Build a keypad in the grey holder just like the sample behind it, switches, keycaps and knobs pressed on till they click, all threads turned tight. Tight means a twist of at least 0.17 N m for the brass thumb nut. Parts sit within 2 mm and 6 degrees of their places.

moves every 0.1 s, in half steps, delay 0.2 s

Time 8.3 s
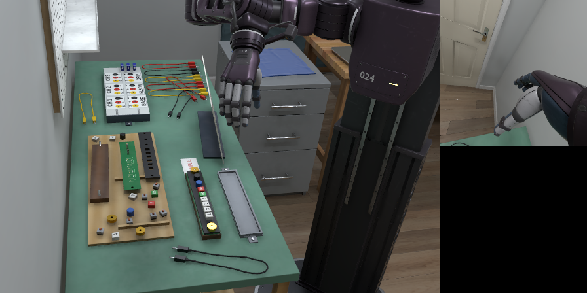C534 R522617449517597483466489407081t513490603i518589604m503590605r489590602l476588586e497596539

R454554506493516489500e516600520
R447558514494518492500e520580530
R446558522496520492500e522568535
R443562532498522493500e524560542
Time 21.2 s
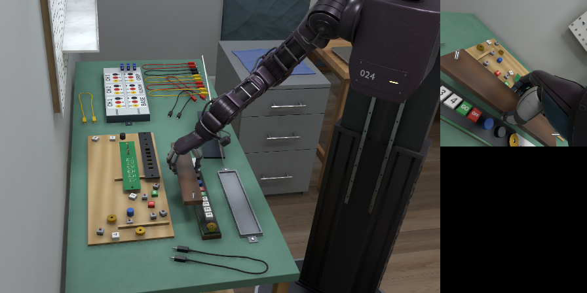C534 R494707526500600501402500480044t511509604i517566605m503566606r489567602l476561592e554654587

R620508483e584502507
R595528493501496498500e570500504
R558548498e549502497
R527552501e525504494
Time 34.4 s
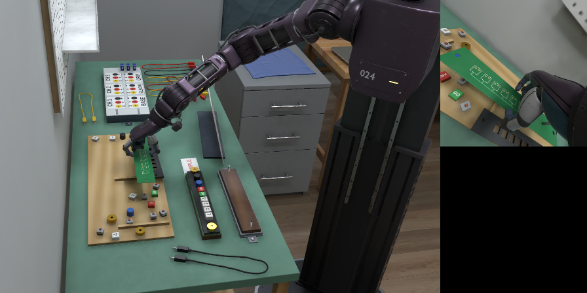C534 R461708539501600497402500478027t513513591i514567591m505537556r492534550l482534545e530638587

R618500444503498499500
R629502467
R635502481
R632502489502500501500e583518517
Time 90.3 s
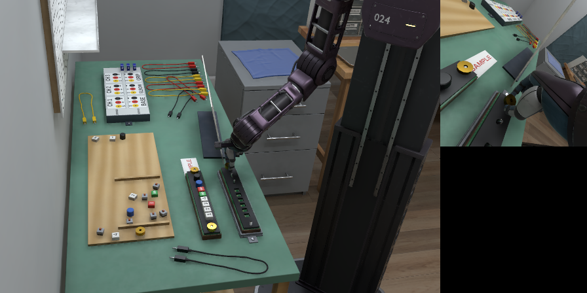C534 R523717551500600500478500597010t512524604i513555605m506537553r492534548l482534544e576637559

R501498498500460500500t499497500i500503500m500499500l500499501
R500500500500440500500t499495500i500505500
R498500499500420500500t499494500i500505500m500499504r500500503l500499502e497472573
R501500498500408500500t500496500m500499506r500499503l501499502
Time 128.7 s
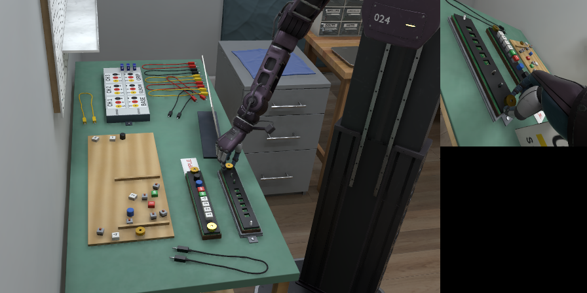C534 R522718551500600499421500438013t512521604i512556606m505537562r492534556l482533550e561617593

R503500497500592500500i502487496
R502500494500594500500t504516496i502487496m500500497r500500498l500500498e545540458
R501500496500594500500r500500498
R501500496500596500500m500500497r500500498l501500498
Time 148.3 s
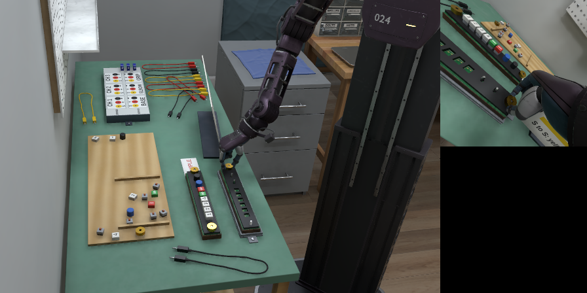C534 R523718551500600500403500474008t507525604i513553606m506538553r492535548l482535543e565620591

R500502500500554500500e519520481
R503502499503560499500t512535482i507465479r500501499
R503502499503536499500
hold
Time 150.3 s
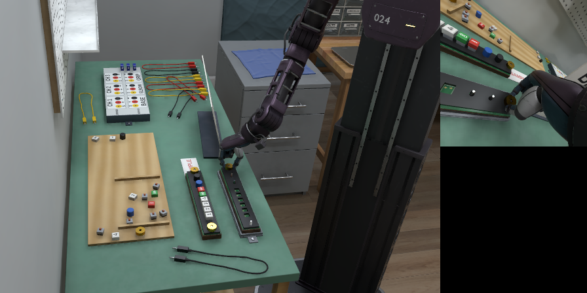C534 R523718551500600500402500519008t511525604i514553605m506538553r492536547l482535543e571625585

R501500496500518500500
R501502496500516500500
Rt513536481i508466481
hold
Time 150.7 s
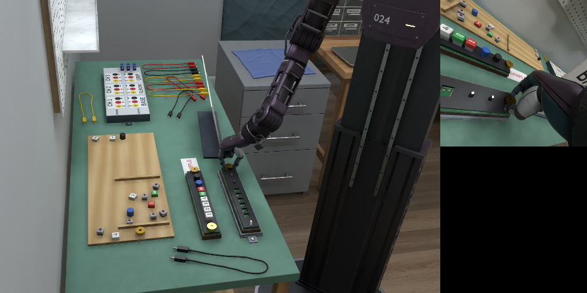C534 R523718551500600500403500525009t512525604i513553605m506538553r492536547l482535543e572626584

hold
R501500496501488498500t506520493i503481493
R501500496501476498500t498500500i501500500
R503500497500480500500t497498500i500502500
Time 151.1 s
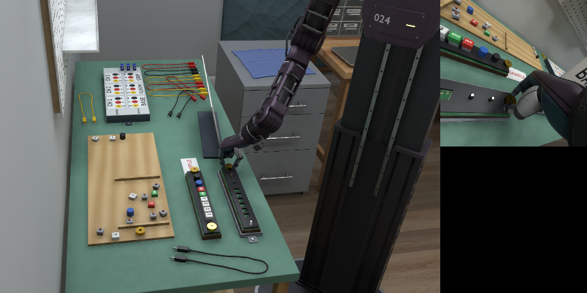C534 R523718551500600500404500527009t514524604i513553605m506538553r492536547l482535543e572626584

R501496498t498496500i501504500
R497476495500498500500t499490499i501509499m500499502r500500501l500500501e491486516
R488450485500496500500i500510500m500499506r500497503l500500503e480476527
R465434459502486501500t500495500i500506500m500498506r500499504l500499503e458476524
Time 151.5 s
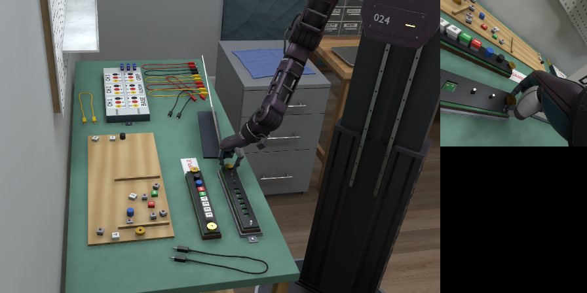C534 R523718551500600500401500516013t513522604i513557606m506538553r492536547l482535543e571624586

R443434431500476500500i499501500m499499506r500498506l501498505e434484508
R425444410500468500500m499500504l501498503e415492489
R419458401500462500500r500499504e408494474
R419464401500458500500m500501502l500500501e404492464
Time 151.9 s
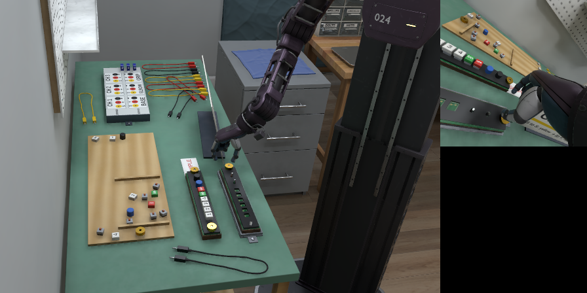C534 R517707544500600500400500507024t512514604i513565605m506536559r492535551l482534546e563620590

R419462401500456500500l500500502e402486459
R420464404500456500500r500500501e404482453
R417462401500454500500
R418462403500456500500
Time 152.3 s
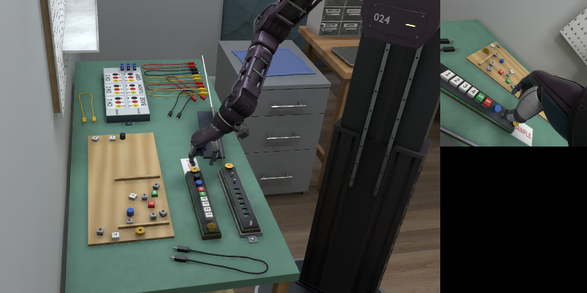C534 R500699524500600500402500479023t513515604i512564605m505537562r492534555l482533549e544619583

R417462401500458500500
R419462401498462499500
R422464405498466499500
R429466415500472500500
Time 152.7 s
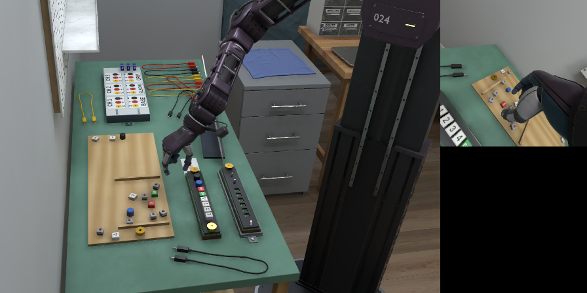C534 R483692504500600501414500449023t513515604i512564605m505537562r492534555l482533550e526615570

R442470428500480500500
R459478446
R475486467
R490492484
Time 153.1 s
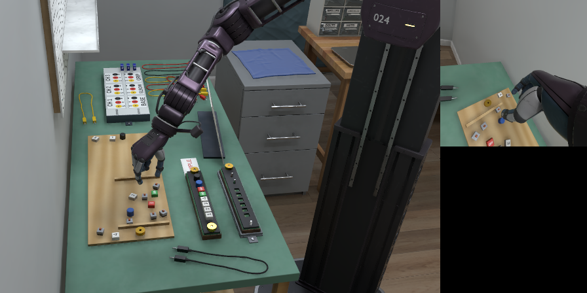C534 R469685486500600500425500433023t513515604i512564605m505537562r492534555l482533550e516610553

R499496496
hold
hold
hold
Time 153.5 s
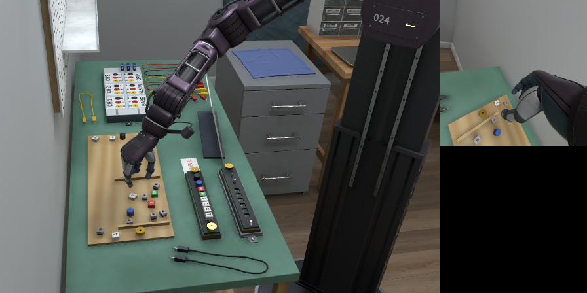C534 R465683481500600500426500432023t513515604i512564605m505537562r492534555l482533550e514610548

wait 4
R504498501
hold
R504498501
hold
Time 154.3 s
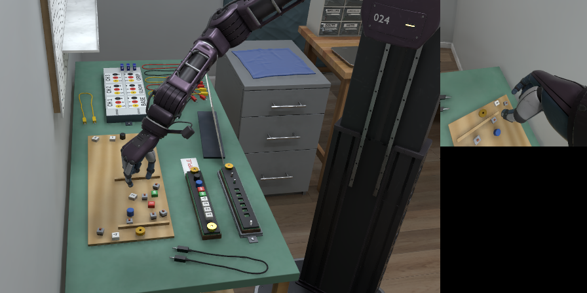C534 R465683481500600500426500433023t513515604i512564605m505537562r492534555l482533550e515610548

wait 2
R502502501
R502512501e496508501
R503528499e496524501
R503540499e497540501
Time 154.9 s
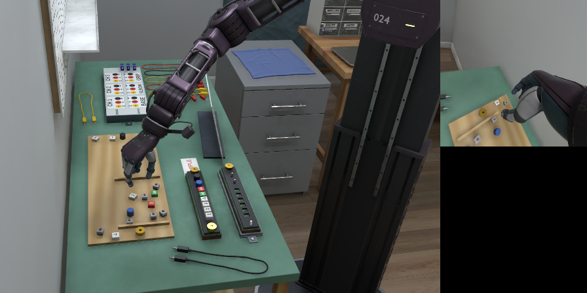C534 R466684482500600500426500433023t513515604i512564605m505537562r492534555l482533550e515610549

R502552501e503550497
R502554501e504550495
R503550499e501546496
R503546499e501544498
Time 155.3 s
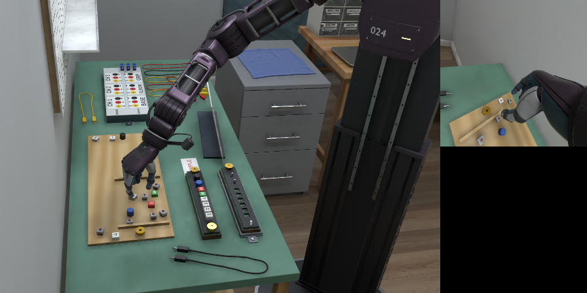C534 R466693482500600500426500433023t513515604i512564605m505537562r492534555l482533550e514617548

R502544501e500544500
R502540501e499544502
R502542501e499544502
R503542499e499544502
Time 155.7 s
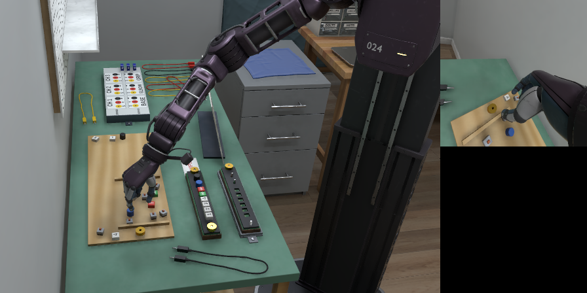C534 R466703482500600500426500433023t513515604i512564605m505537562r492534555l482533550e515626548

R503542499e500544500
R503542499e500544500
R502534501e498540506
R502520501e496528507
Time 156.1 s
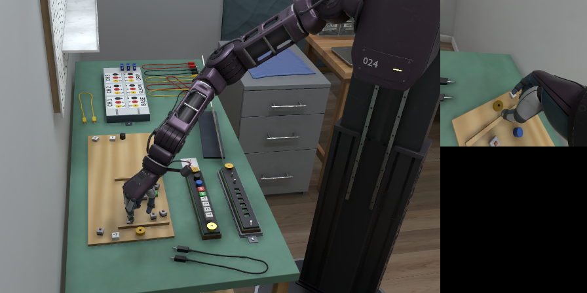C534 R466712482500600500426500433023t513515604i512564605m505537562r492534555l482533550e515635548

hold
hold
hold
hold
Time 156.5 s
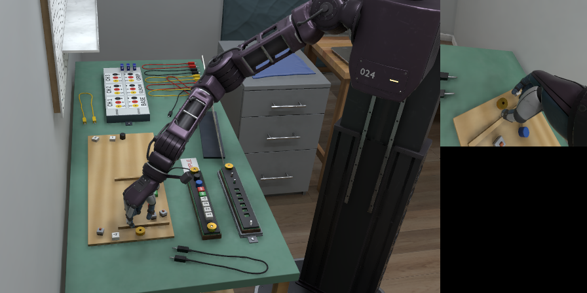C534 R466716482500600500426500433023t513515604i512564605m505537562r492534555l482533550e514642549

hold
R503518499500498500500
R503536499
R503540499
R502528501499500502500
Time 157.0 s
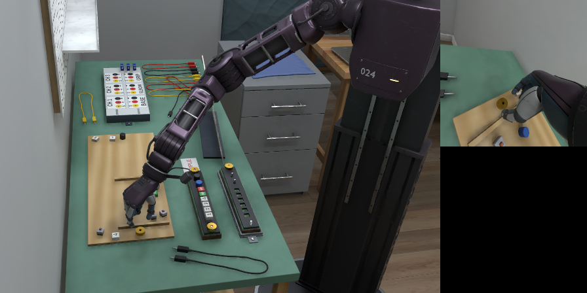C534 R466717482500600500426500432023t513515604i512564605m505537562r492534555l482533550e514642548

R503514499
hold
hold
hold
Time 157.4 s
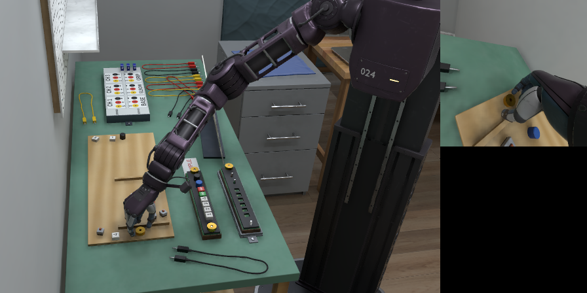C534 R466723482500600500427500432023t513515604i512564605m505537562r492534555l482533550e516644544

Rt500505500i500495500
hold
Ri500495500
Rt500504500i500495500
Rt500503500i500495500
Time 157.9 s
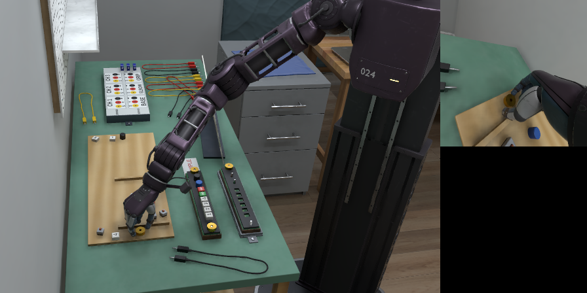C534 R466723482500600500427500432017t513518604i513560605m505537562r492534555l482533550e516645544

Rt500503500i500495500
Rt500504500
Rt500502499i500496499
Rt500508498i501491497m500500499r500500499l500500498
Rt501513496i502486495m500500497r500500497
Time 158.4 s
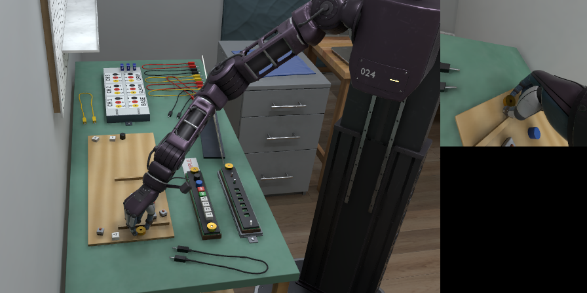C534 R466723482500600500427500432013t513521605i513556606m505537562r492534555l482533550e516645544

R502486501500498500500t501515496i502486496l501500498
R502464501500492500500t502513497i502489497m500500497l501501498
R510442501500474500500t501510498i501492498m500500497r500500498
R527430501500448500500t502510498i502491498r500500498l500500498
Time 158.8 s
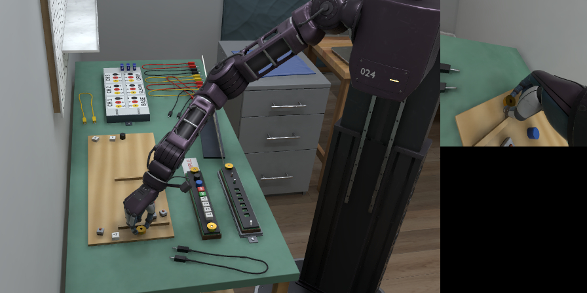C534 R466721481500600500427500431011t512522604i513554605m505537560r492534553l482533548e516644545

R546438502500430500500t502511497i502490497m500500497r500500498l500500498
R559460505500422500500t502513497i502488497r500500498
R568482506501420498500t502514496i502487495m500500498r500500498l500500498
R568492504501418498500i501486495m500500498r500500498
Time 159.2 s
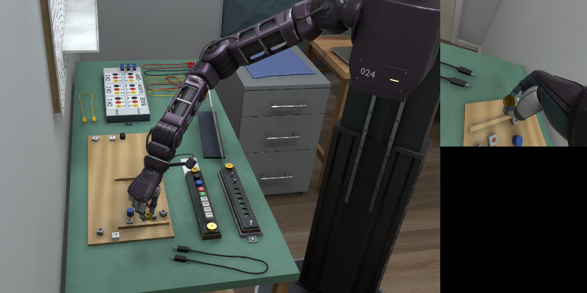C534 R472710482499600500457500409011t512522604i514554605m505537556r492533551l482534546e510634553

R566496503500418500500t502515496i501485495m500500498r500501498l500501498
R565498502498416499500i501486496
R563498502499416497500
R561500501501416498500m500501499r499501499l500501499
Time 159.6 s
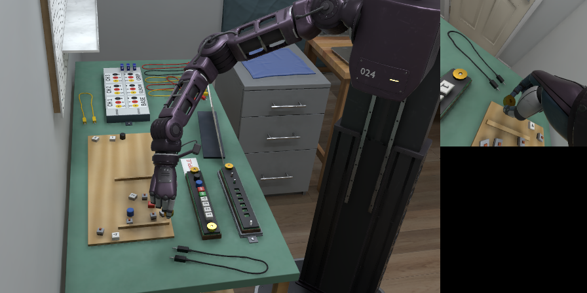C534 R484708483499600500513501401010t512522604i513554605m505537554r492534548l482534544e508631556

R558498502500418500500
R558498502500418500500
R558500502501418498500
R556500502501418498500
